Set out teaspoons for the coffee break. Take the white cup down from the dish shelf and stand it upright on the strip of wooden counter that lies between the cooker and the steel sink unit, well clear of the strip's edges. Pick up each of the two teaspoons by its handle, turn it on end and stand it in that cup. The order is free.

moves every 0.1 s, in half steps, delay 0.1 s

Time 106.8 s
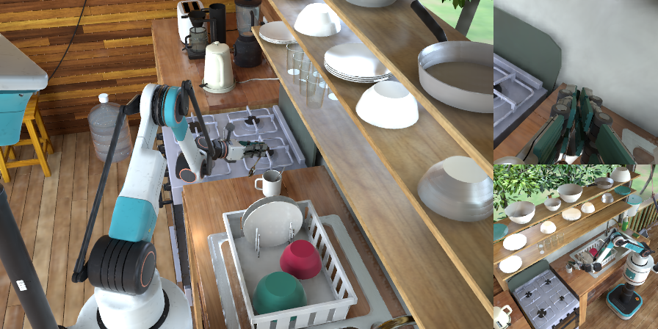C538 R525775624585527544549488413007e456673529

R548480496524522478500
R542490495522520481500
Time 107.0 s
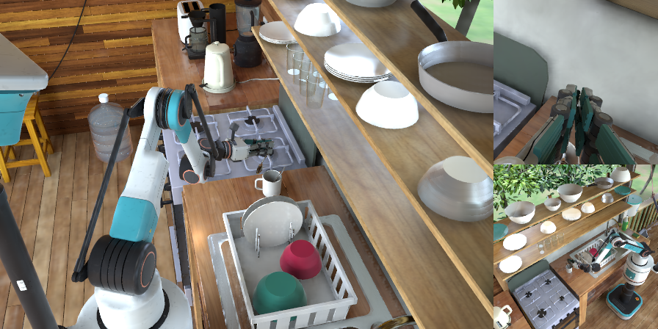C538 R530773624590517540541492409007e458678531

R530506496517514484500
R517516494512510489500
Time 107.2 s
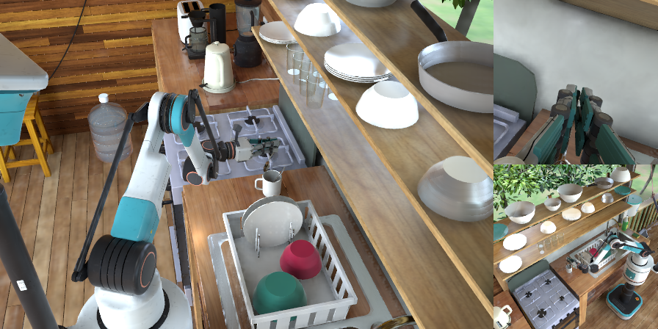C538 R535773624594508534534497406007e459684534

R505512497
hold
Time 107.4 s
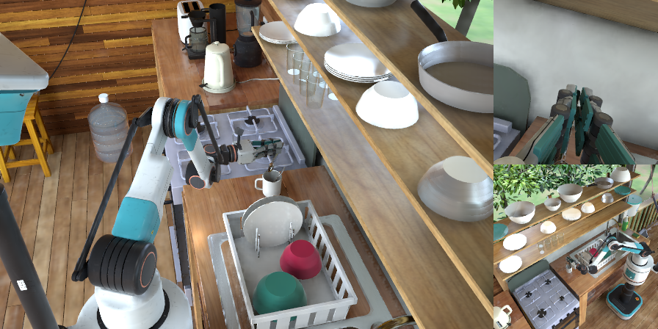C538 R536775624595503532532500405007e460687535

hold
hold
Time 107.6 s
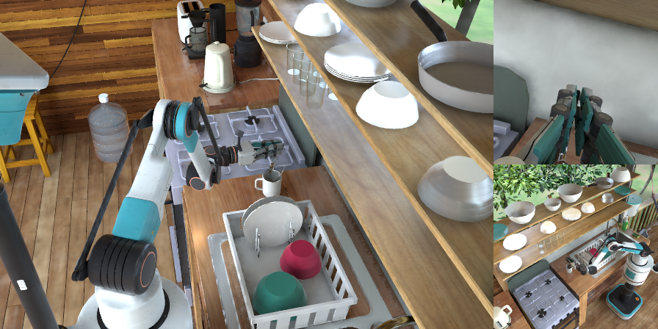C538 R536775624595504531531500405007e460687535

R497514497
R497534497
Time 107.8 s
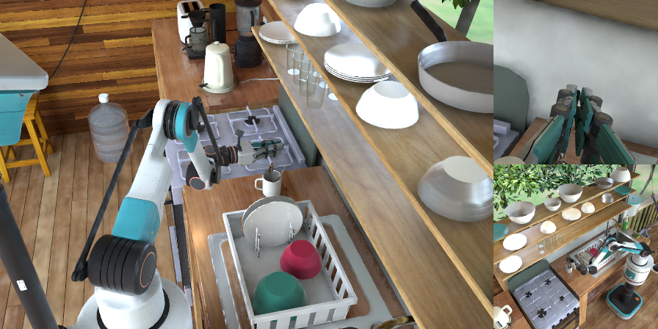C538 R536776624595504531531500405007e460688536

R495550497
R495560497
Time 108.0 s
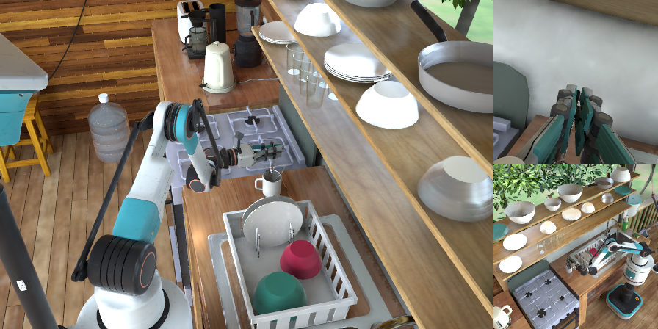C538 R536781623595503532532500405007e460693538

R495562497
R495560495
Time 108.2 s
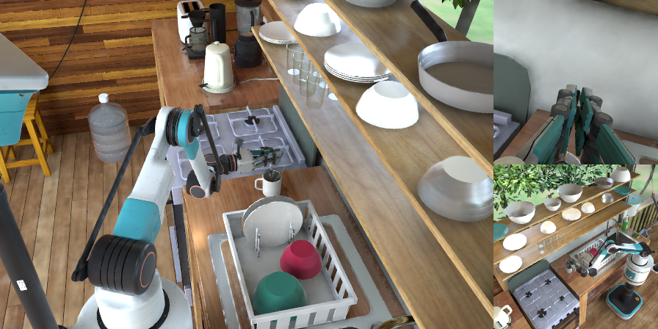C538 R536788623595503532532500405007e460700540

R495548495
R495536497
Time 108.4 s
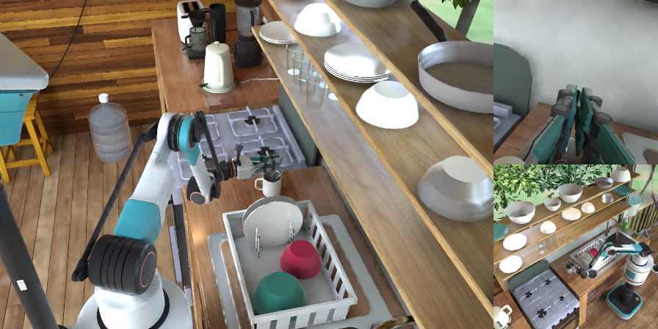C538 R535795623595503532532500405007e461705541

R497526497
R497516497500500500510
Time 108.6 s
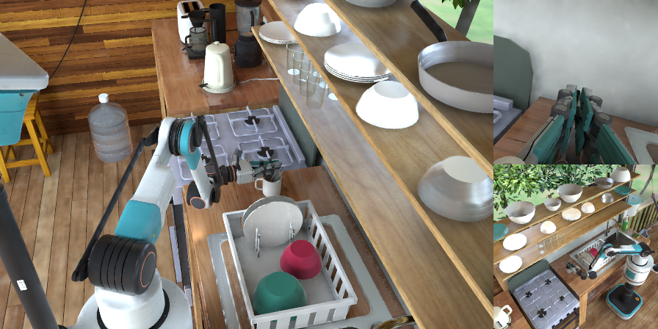C538 R535799623595503532532500405007e461708542

R497504497500500500508
hold
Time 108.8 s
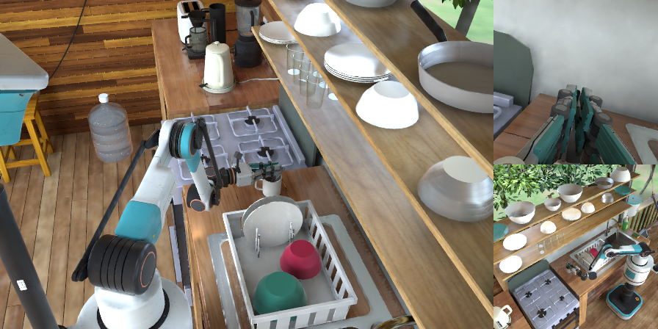C538 R535801623595503532532499405007e461709542

R500496498
hold
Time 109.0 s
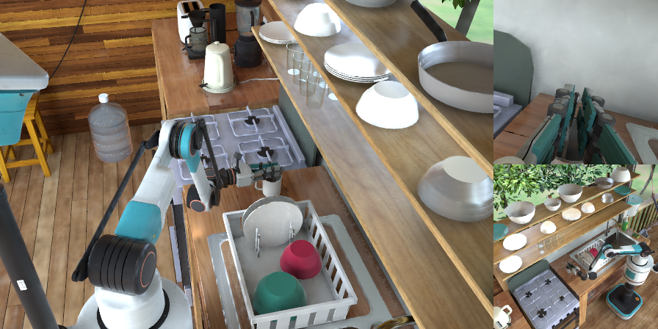C538 R535801623595503532532500405015e461709542

hold
hold
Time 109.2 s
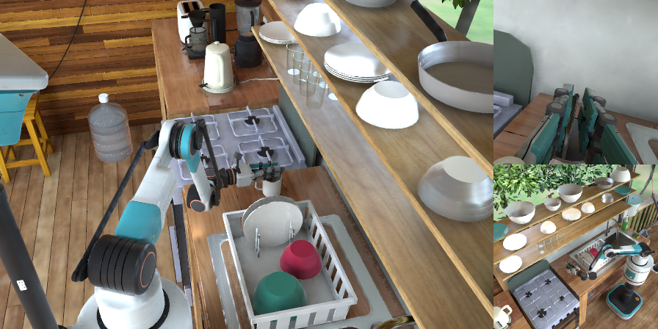C538 R535801623595504531532499405015e461709542

R484490493
R467484489
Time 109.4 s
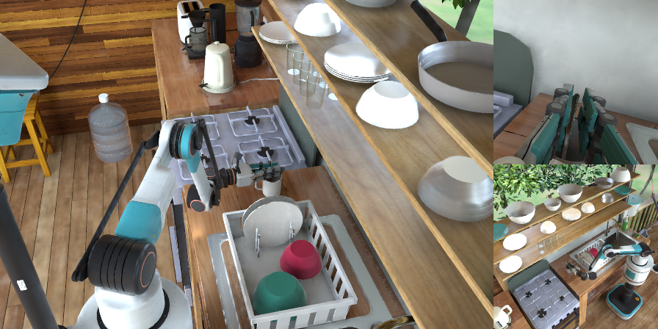C538 R534800623595504532532499405015e460708542

R443474482
R425466475502500500540
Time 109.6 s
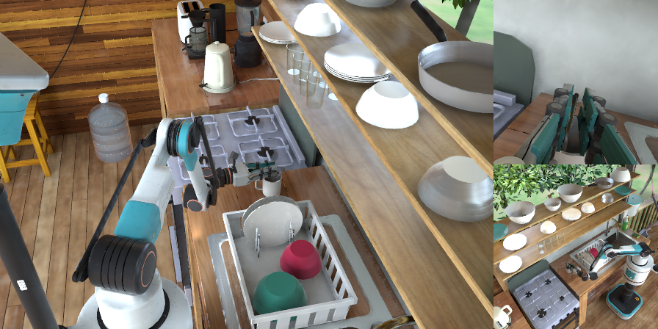C538 R528798621595504532532499405015e457705542

R416456473502500500540
R414450473500502500540
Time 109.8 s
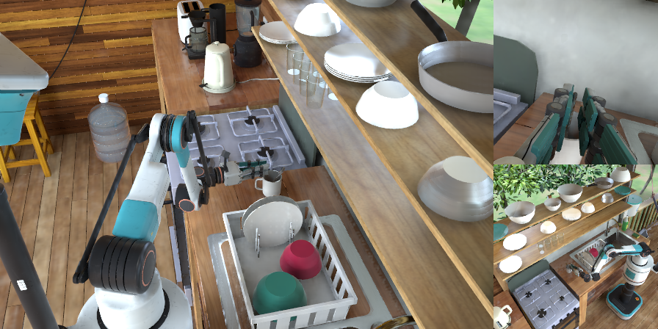C538 R519794618595503532532500405017e451700542

R414448473500502500540
R419450475500500500540
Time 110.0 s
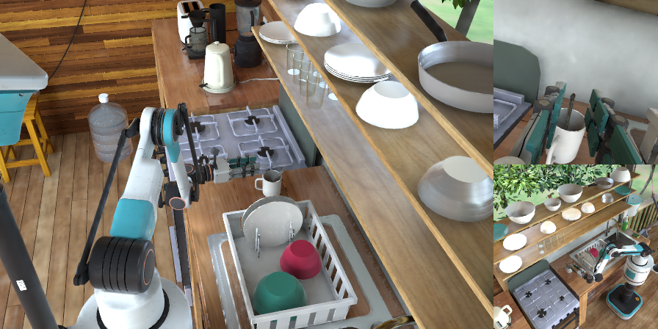C538 R510788615595504532532500405055e445694540

R437460481500500500525
R456472487
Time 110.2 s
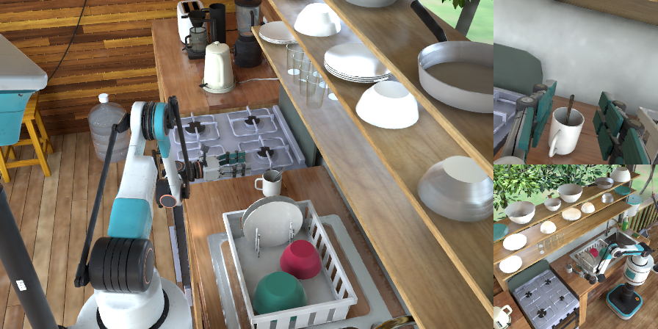C538 R502784613595504532532500405078e441689539

R478486492
hold
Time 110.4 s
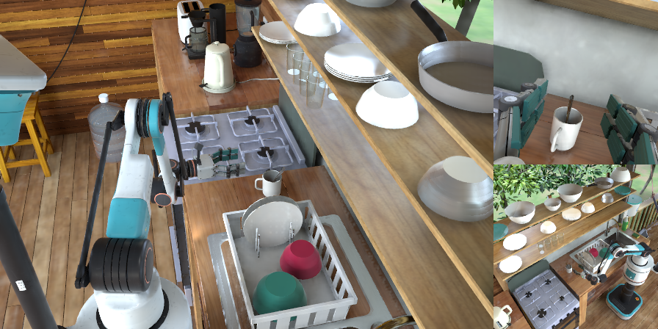C538 R499783612595504532532500405080e439688538

R502496498
hold
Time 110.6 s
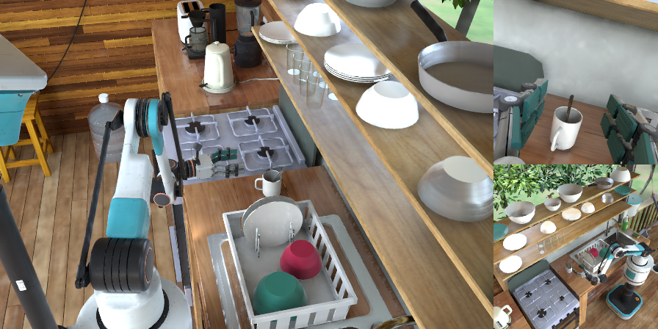C538 R499783612595504532532500405080e439688538

R500496498
hold
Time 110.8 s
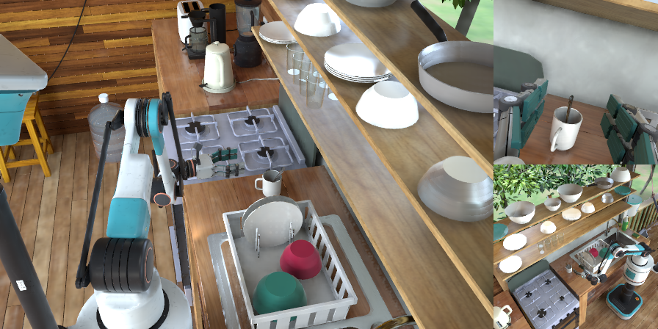C538 R500782612595504532532500405080e439687538

hold
hold
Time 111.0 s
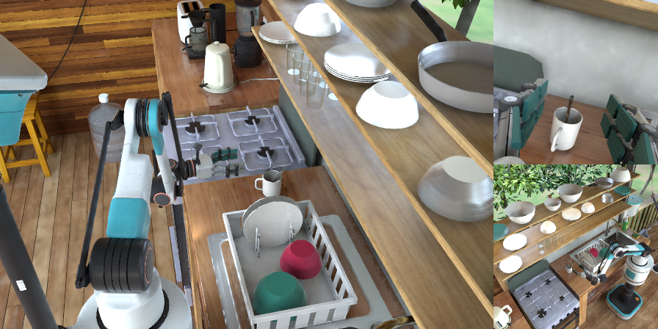C538 R499782612595504532532500405080e439688538

hold
hold
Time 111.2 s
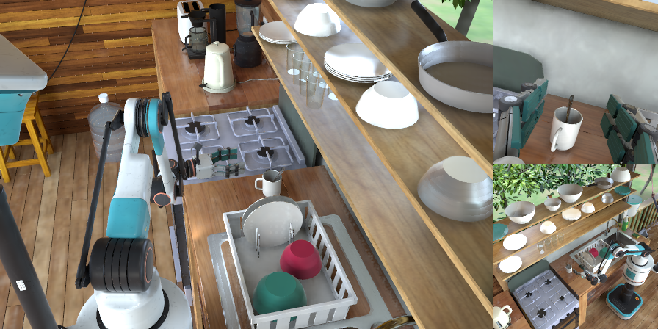C538 R499782612595504532532500405080e439688538

hold
hold
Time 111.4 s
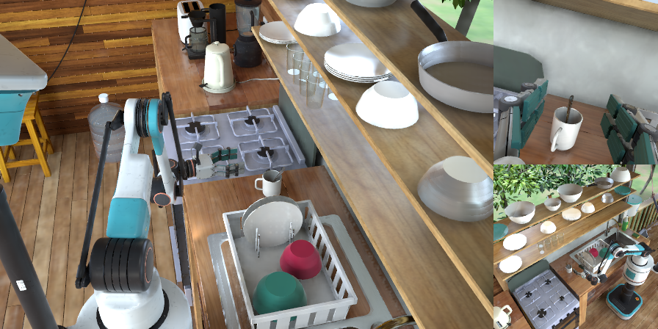C538 R499782612595504532532500405080e439688538

done
